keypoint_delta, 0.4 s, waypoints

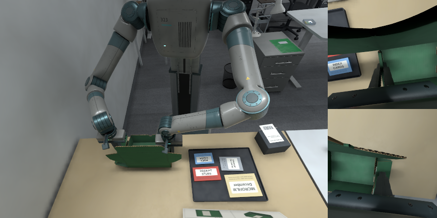R -308 785 421, 0 100 0, -100 0 3, 0. L -39 836 415, 0 100 -1, -100 0 3, 9. Base. Camera 883, -7 74 67, 100 9 0

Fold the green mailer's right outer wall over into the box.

R510498499501501500501501500 L501513500511499501493499502 B500500500
